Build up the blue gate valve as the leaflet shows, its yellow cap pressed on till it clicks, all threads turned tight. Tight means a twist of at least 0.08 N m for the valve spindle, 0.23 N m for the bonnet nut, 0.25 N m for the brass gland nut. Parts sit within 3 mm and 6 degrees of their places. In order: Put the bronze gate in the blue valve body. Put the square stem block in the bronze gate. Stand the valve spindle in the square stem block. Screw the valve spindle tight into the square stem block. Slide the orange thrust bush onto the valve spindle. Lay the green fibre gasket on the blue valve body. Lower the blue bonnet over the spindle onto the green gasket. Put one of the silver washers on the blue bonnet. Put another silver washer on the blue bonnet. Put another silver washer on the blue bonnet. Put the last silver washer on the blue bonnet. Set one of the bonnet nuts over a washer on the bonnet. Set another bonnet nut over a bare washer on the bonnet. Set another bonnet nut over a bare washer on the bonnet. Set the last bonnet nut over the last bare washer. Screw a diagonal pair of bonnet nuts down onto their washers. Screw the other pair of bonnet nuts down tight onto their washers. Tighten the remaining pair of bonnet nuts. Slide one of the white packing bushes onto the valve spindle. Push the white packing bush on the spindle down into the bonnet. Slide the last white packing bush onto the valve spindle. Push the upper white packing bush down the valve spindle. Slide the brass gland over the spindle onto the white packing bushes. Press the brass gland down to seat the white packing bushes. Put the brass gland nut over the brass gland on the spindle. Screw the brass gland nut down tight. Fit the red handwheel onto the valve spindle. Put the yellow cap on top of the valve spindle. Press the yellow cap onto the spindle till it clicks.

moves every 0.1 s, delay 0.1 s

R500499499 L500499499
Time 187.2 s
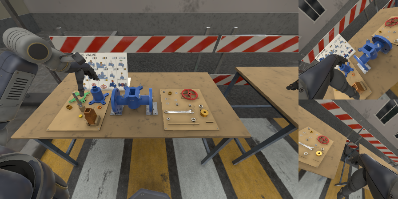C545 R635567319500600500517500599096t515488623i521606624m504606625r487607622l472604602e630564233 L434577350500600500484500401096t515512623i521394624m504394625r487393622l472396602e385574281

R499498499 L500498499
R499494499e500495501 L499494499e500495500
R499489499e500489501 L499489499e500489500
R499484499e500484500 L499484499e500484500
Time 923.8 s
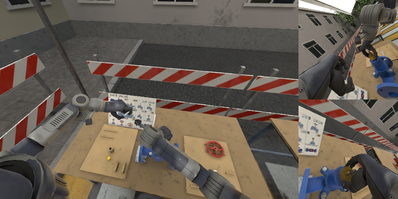C545 R518655325500600500571500571042t514518624i524574625m506575626r490542556l478542551e561627264 L470629346544589509413545481013t518473607i517433607m506457574r490460566l478461559e390598270

hold
hold
R500499499500499500500t502511498i499495499m500494498
Rt499500500i500499500m500499500r500499500
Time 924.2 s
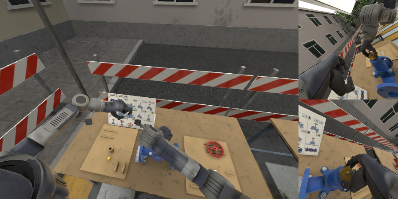C545 R518655325500600500570500571042t515518624i524574625m506575626r490543556l478542551e561627264 L470629346544589509413545481013t518473607i517433607m506457574r490460566l478461559e390598270

R500499499500498500500t500498500i500501500m500501500
R500499499500493500500t500497500i500502500m500502500
R501500498500476500500t500497500i500504500m500504500
R501500497500458500500t500495500i500506500m500506500r500499502l500499501e524510469
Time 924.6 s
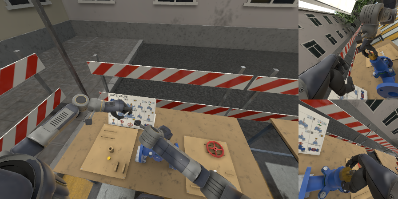C545 R518655325500600500562500578047t514515624i524576625m506578626r490542556l478542551e562627263 L470629346544589509413545481013t518473607i517433607m506457574r490460566l478461559e391598270

R501499497500450500500t500496500m500504500r500497503l500499503
R502499497500448500500t501498500r500499506l501497504
R501499498500448500500l501499506e518502474
R500499499501448500500r500499503l500500504
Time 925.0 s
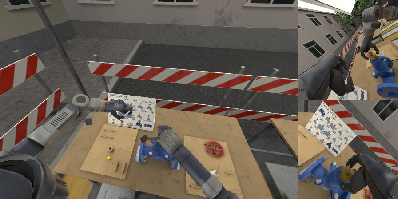C545 R517655325500600499491501600056t515511624i524582625m506582626r490540561l479539554e571632249 L470628346544589509413545481013t518473607i517433607m506457574r490460566l478461559e390598271

R501500499500448500500r500500502l500499503e533488509
R502501499500448501500r500500502l500500502
R503500499500448501500r500501503
R503500498499448500500r500500502l501500501
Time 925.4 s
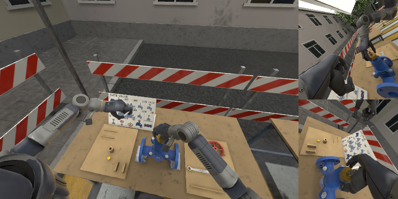C545 R518655325500600501423500564056t515511624i524582625m506582626r490540564l478539558e584627250 L470629346544589509413545481013t518473607i517433607m506457574r490460566l478461559e390598271

R502499498499448500500r500500502
R500498499499448500500l500500501
R500498500500448500500
R500499500500448501500
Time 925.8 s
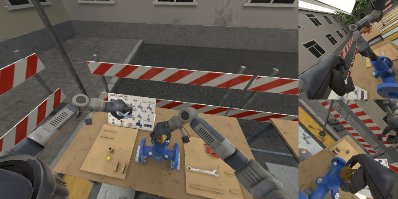C545 R518655325501600500401501489056t515511624i524582625m506582626r490540566l479539560e591614269 L470629346544589509413545481013t518473607i517433607m506457574r490460566l478461559e390598270

R501499499499448501500
R501499499500451500500
R500498499500470500500e480481524
R500499499500490500500
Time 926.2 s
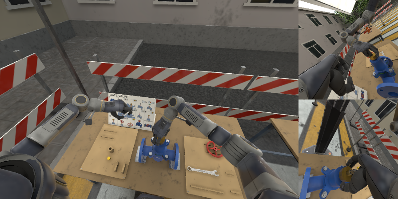C545 R518655325500600500434500425056t515511624i524582625m506582626r490540566l478539560e581602287 L470629346544589509413545481013t518473607i517433607m506457574r490460566l478461559e390598270

hold
hold
hold
hold
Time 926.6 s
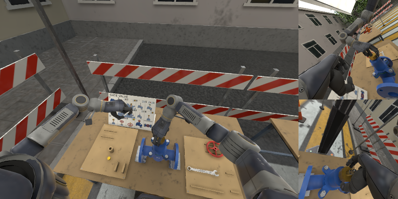C545 R518655325500600500436500423056t515511624i524582625m506582626r490540566l478539560e579600289 L470628346544589509413545481013t518473607i517433607m506457574r490460566l478461559e390598270

hold
hold
R501499498t500505500i500496500m500495499
Ri500495500m500494499
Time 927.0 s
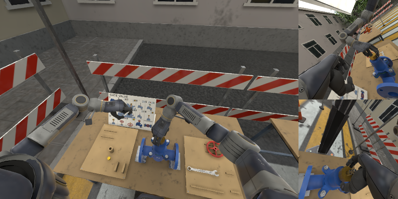C545 R518655325500600500436500423056t515511624i524582625m506582626r490540566l478539560e580600289 L470629346544589509413545481013t518473607i517433607m506457574r490460566l478461559e390598270

R502500498500501500500t500505500i500495500
R501500498500502500500t500504500i500495500m501495500
R501499499500502500500t500504500i500495500m501500500
R501499499501506501500t500499500i500495500
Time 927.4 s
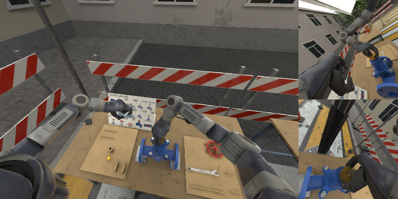C545 R518655325501600500435500424045t515516624i524575625m506576625r490540566l478539560e580601289 L470629346544589509413545481013t518473607i517433607m506457574r490460566l478461559e390598270

R501500499501524500500t500503500i500498500m500498500
R501500498500542500500t501512498i499495499m499492498r500500497l501500498
R501500499500550500500t502521496i498491498m499490498e525525461
R501499499500552500500t502522495i498490498m500489497r500500497l501500497
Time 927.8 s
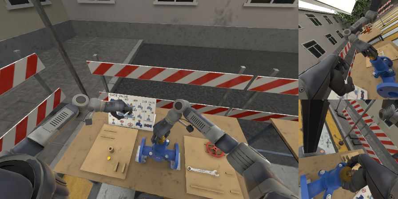C545 R518655324501600500408501460043t515517624i524575625m506576625r490540565l479539559e586607281 L470629346544589509413545481013t518473607i517433607m506457574r490460566l478461559e390598270

R500499499500552500500t502522495i498488497m500488497r500500497l501500497
R500500499500552500500t502521496m500487497r500500497
R500500499501552500500r500500497l500500498
R500499499501552500500i499488498r500500497l500500498
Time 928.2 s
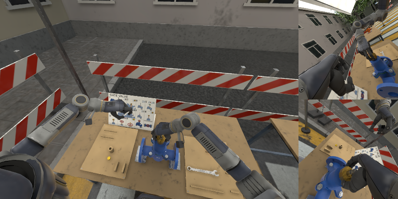C545 R518655325500600500407500538042t515518624i524574625m506576625r490540561l479539556e591619261 L470628346544589509413545481013t518473607i517433607m506457574r490460566l478461559e390598270

R501499499500552500500
R501499500500552500500m500488497r500501497l500501498e468519479
R501499500500552499500
R501500499500552499500
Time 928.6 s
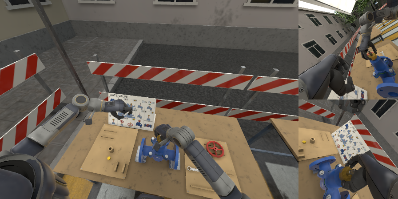C545 R517655325500600500462500593042t515518624i525574625m506576625r491540558l479540553e579629247 L470628346544589509413545481013t518473607i517433607m506457574r490460566l478461559e390598271

R501500499500552500500t502522495i498489498r499501499l500501499e480499523
R501500499500552499500
R502500499500552499500
R501499499500549499500r500501499l500501499
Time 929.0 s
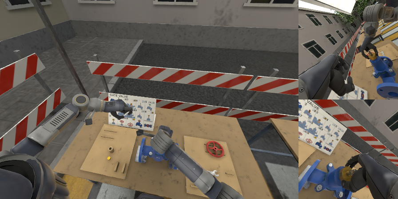C545 R518655325500600500540500592042t515518624i525574625m506576625r490541557l478541552e569630254 L470629346544589509413545481013t518473607i517433607m506457574r490460566l478461559e390597271

R501499499500530500500
R501499499500510500500
hold
R501499498
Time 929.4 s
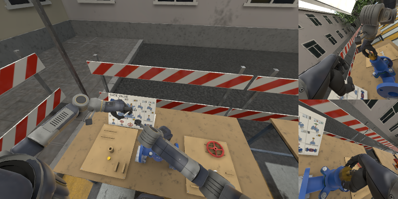C545 R518655325500600500570500571042t515518624i525574625m506576626r490542556l478542551e561627264 L470629346544589509413545481013t518473607i517433607m506457574r490460566l478461559e391597270

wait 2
Rt501511498i499494499m500494498
R501499498500499500500t501500500i500500501m500499500
R501499498500498500500t500499500i500502500m500501500
R501499499500494500500t500497500i500503500m500503500
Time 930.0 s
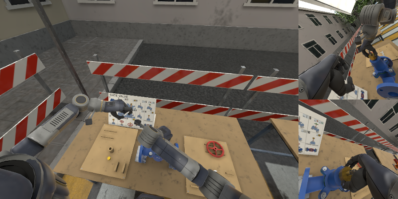C545 R518655325500600500570500572043t516517624i525575626m506577626r490542556l478542551e561627264 L470629346544589509413545481013t518473607i517433607m506457574r490460566l478461559e390598270

R501500499500476500500t499497500i500503499m500504500e517505486
R501500498500457501500t499494500i500506500m500506500r500499502l500499501
R501499497500449501500t499496500i499505500m500503500r500497503l500500503
R501499497500448500500r500499506l500499504e520506465
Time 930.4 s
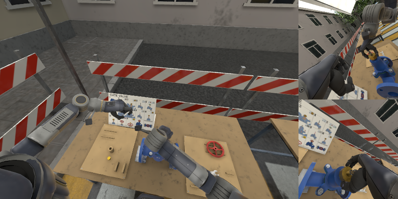C545 R518655325500600499540501592052t515513625i525579625m506581626r490542556l478542551e568629257 L470629346545589509413546481013t518473607i517433607m506457574r490460566l478461559e391597270

R500499498501448500500
R500499499501448501500r500500503l501497504e525495492
R501500499500448501500r500500502l501498503
R502500499500448500500r500500502l501499503
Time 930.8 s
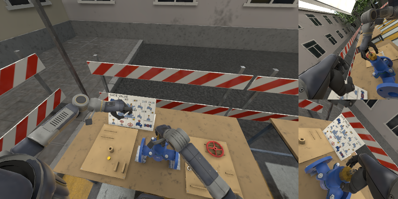C545 R517655325500600500462500593057t515511624i524582626m506583626r490540562l478540556e577630247 L470628346544589509413545481013t518473607i517433607m506457574r490460566l478461559e390598271

R502500499500448500500t500501500r500500502
R503500499499448500500r500500502l500500502
R502499499499448501500r500500502
R501498499499448501500
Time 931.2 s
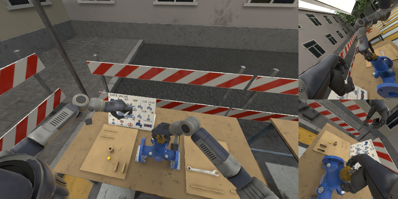C545 R518655325501600500407501538056t515511624i524582626m506582626r490540565l479539559e591619259 L470628346544589509413545481013t518473607i517433607m506457574r490460566l478461559e390597271

R500498499500448501500
R500498499500448500500
R500498499500448500500
R500498500500452501500e471472539
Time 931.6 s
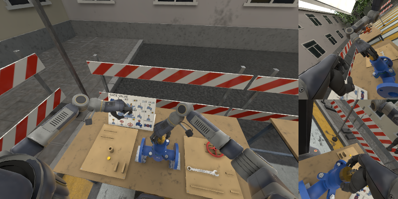C545 R518655324501600500408501460056t515511624i524582626m506582626r490540566l478539560e588607279 L470628346544589509413545481013t518473607i517433607m506457574r490460566l478461559e390597270

R500499500500470501500
R501499499
hold
hold
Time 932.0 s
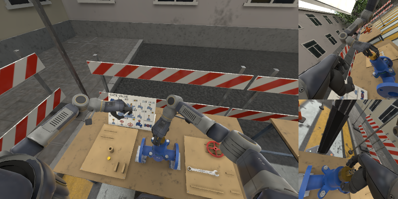C545 R518655325500600500436500423056t515511624i524582626m506582626r490540566l478539560e580600289 L470628346545589509413545481013t518473607i517433607m506457574r490460566l478461559e391597270

hold
hold
hold
hold
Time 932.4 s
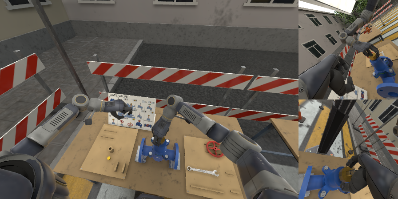C545 R518655325500600500436500423056t515511624i524582626m506582626r490540566l478539560e580600289 L470628346544589509413545481013t518473607i517433607m506457574r490460566l478461559e390597270

Rt500504500i500496500m500495500
Rt500505500i500495500
R502500498500501500500i500495500m500494500
Rt500504500i500495500m500494500
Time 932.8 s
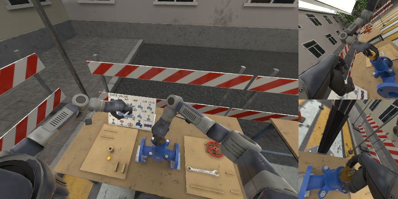C545 R518655325500600500436500423050t515514625i524579626m506579626r490540566l478539560e580600289 L470628346544589509413545481013t518473607i517433607m506457574r490460566l478461559e390597270

R501500499500502500500t500504500i500494500m500494500
R500499499501506500500t500499500i500494500m500500499
R501500499501524500500t500503500i500498500m500497499
R501500499500542500500t501513498i499495499m500493498r500500498l500501498
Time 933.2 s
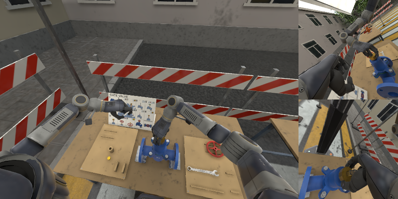C545 R518655324500600500432500427045t515515625i524574626m506576626r490540566l478539560e581601288 L470628346544589509413545481013t518473607i517433607m506457574r490460566l478461559e390597270

R501500499500550500500t502521496i499492498m500489497r500500497l501500497e526524461
R501500499500552500500t502523495i498489497m500488496l501501497
R501500499500552500500i498488497m499486496r500500497l501501497
R501500499500552500500r500500497
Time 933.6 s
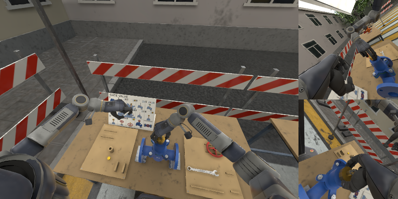C545 R518655325500600500401500489042t515518624i524574625m506576625r490540563l479539557e591611272 L470628346544589509413545481013t518473607i517433607m506457574r490460566l478461559e390597270

R501500499500552500500l500500498
R501499499500552500500r500500497l500500498
R500499499500552499500
R501499499500552499500r500501497l500501498
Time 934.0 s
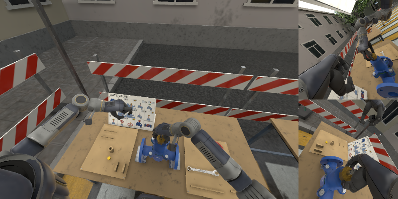C545 R518655325500600500423500563042t515518624i524574625m505576625r490540560l479540554e588624253 L470628346544589509413545481013t518473607i517433607m506457574r490460566l478461559e390598271

R501499499500552500500
R501499499500552499500e473507505
R501500499500552499500m501487497r500501498l500501498
R502500499500552499500
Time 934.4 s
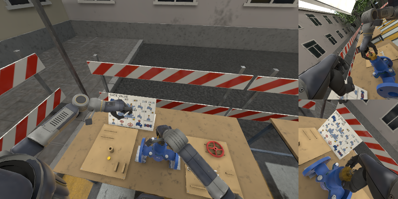C545 R518655325499600499491501600042t514518624i524574625m505576625r490541558l479541552e574631247 L470628346544589509413545481013t518473607i517433607m506457574r490460566l478461559e390597271

R502499499500553499500e477489543
R501499499500549499500t504522495r499502499
R501499499500530500500
R501498498500511500500
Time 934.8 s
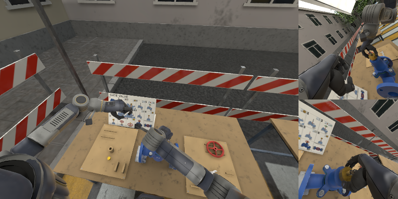C545 R518655325500600500563500577042t514518624i524574625m507576626r490542556l478542551e564627263 L470629346544589509413545481013t518473607i517433607m506457574r490460566l478461559e391598270

hold
hold
hold
hold
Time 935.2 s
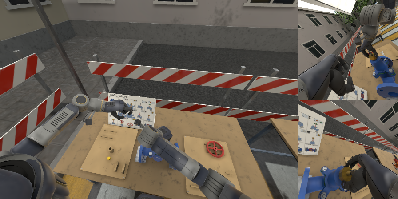C545 R518655325500600500571500571042t515518624i524574625m507576626r490543555l478542551e561627264 L470629346544589509413545481013t518473607i517433607m506457574r490460566l478461559e390598270

R501499498500499500500t503517497i498491499m499490498
Rt501506499i499497499m500496499
R501499498500498500500t500499500i500501500m500501500
R501499498500493500500t500498500i500502500m501502500
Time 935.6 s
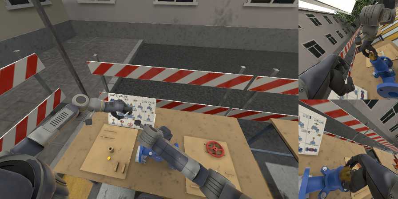C545 R518655325500600500570500571043t515517624i524574625m506576626r490543555l478542551e562627264 L470629346544589509413545481013t518473607i517433607m506457574r490460566l478461559e390598270

R501499498500476501500t500497500i500503500m500503500
R501500498500458501500t500496500i500504500m500504500e525510470
R501500498500450500500t500495500i500505500m500505500r500498504l500498504
R501499498500448500500t500497500l500499503e521506465
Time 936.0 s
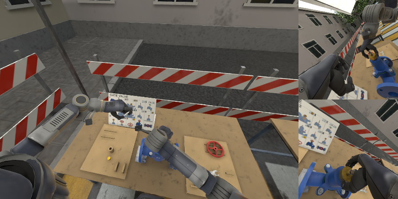C545 R518655325500600499540500592050t515514624i524578625m507580626r490543555l478542551e568629257 L470629346545589509413545481013t518473607i517433607m506457574r490460566l478461559e391598270

R500499498501448501500m500501499r500498507l501498506
R500499499501448501500i499501500r500500504l501500503e526494492
R501500499500448500500r500500502l500500503
R502501499500448500500r500500502l500500502
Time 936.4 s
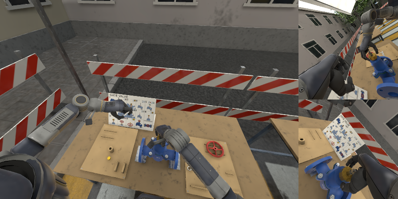C545 R517655325500600500462500593056t515511624i524581625m507582625r490541562l478540556e578630247 L470629346544589509413545481013t518473607i517433607m506457574r490460566l478461559e390598271

R502500498499448500500
R502500498499448500500r500500502
R502499499499448501500r500500502l501500501
R501498499500448501500
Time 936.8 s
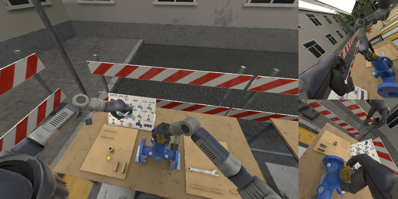C545 R518656324501600500407501538056t515511624i523582625m507582625r490541564l478540558e592619260 L470629346544589509413545481013t518473607i517433607m506457574r490460566l478461559e390598271

R500498499500448501500r500499501
R500498500500448500500l500499501
R500498500500448500500
R500499499500451500500e470472539
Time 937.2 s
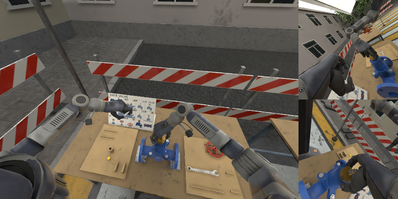C545 R518655325501600500408501460056t515511624i523582625m507582625r490540566l479540559e588607279 L470629346544589509413545481013t518473607i517433607m506457574r490460566l478461559e390598270

R500498499500470501500
hold
R502500498500499500500
hold
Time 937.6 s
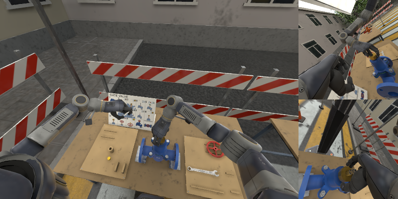C545 R518655325500600500436500423056t515511624i523582625m507582625r490540566l478539560e581599289 L470629346544589509413545481013t518473607i517433607m506457574r490460566l478461559e391597270

hold
hold
hold
hold
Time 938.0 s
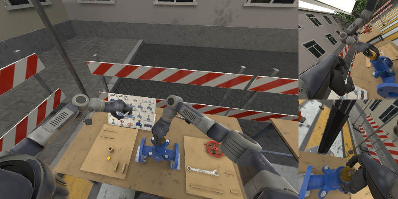C545 R518655325500600500436500423056t515511624i523582625m507582625r490540566l478539560e580599289 L470629346544589509413545481013t518473607i517433607m506457574r490460566l478461559e390598270

Rt500505500i500496500m500496500
Ri500495500m500495500
R501499498500501500500t500505500i500495500
Rt500504500i500495500m500495500
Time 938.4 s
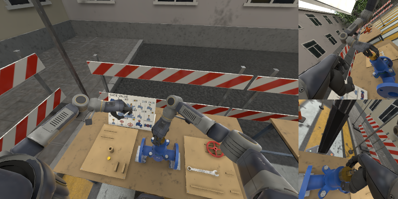C545 R518655325500600500436500423050t515514624i523579625m507579625r490540566l478539560e580599289 L470629346544589509413545481013t518473607i517433607m506457574r490460566l478461559e390598270

R501500499500502500500t500504500i500495500m500495500
R501500499500506500500t500499500i500498500m499500500
R501500499501522500500t501507499i500497499m499497499l501500499
R501500499501539500500t502516497i499493498m499493498r500500497l501500497
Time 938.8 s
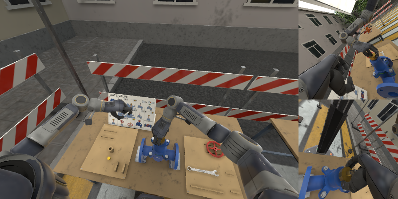C545 R518655325500600500432500426045t515516625i524575626m507576625r490540566l478539560e581600288 L470629346544589509413545481013t518473607i517433607m506457574r490460566l478461559e390598270

R502500499500547500500t502523495i499490498m500490497e526523464
R501499498500548501500t503521496i499489498m500491498r500500497l501500497
R501499498500548500500t503521496i499488498m500489498r500500497l501501497
R500499498500548500500t505521496
